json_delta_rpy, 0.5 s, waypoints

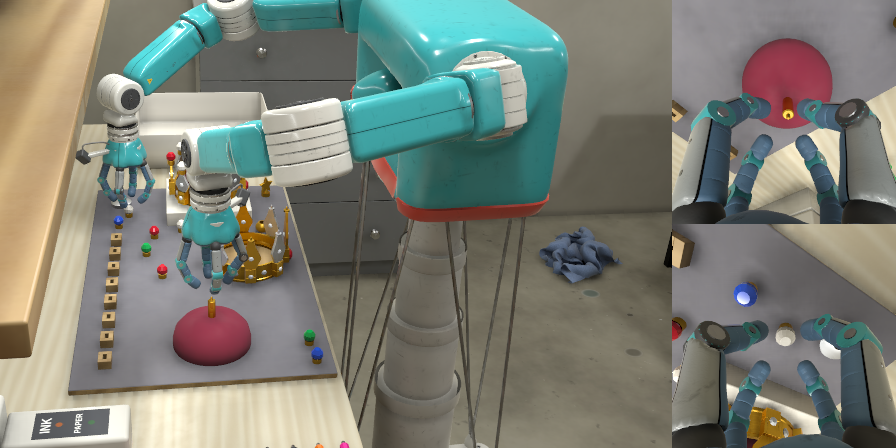R 555 -282 55, -1 1 -100, -26 -96 -1, 39, tips 0 -26 123, 27 0 123, 0 26 123, -26 0 123. L 417 179 125, 0 0 -100, -99 -12 0, 33, tips 0 24 123, 24 0 123, 0 -23 123, -24 0 123. Base. Camera 485 1356 819, -19 -87 -45, -98 19 5

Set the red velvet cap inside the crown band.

{"right": {"position": {"x": 0.6, "y": -0.6, "z": -1.0}, "rotation": {"roll": -0.1, "pitch": -0.2, "yaw": -0.5}, "thumb": {"thumb_x": 0.0, "thumb_y": 0.5, "thumb_z": -0.1}, "index": {"index_x": -0.1, "index_y": 0.0, "index_z": 0.0}, "middle": {"middle_x": 0.0, "middle_y": 0.1, "middle_z": 0.0}, "ring": {"ring_x": -0.5, "ring_y": 0.0, "ring_z": 0.1}}, "left": {"position": {"x": -0.1, "y": 10.2, "z": -12.0}, "rotation": {"roll": 0.2, "pitch": 0.1, "yaw": 0.0}, "grip": 0.26, "thumb": {"thumb_x": 0.0, "thumb_y": -0.3, "thumb_z": -0.1}, "index": {"index_x": -0.3, "index_y": 0.0, "index_z": -0.1}, "middle": {"middle_x": 0.0, "middle_y": -0.1, "middle_z": 0.0}, "ring": {"ring_x": 0.1, "ring_y": 0.0, "ring_z": 0.0}}, "base": {"forward": 0.3, "left": 0.0, "turn_left": 0.0}}
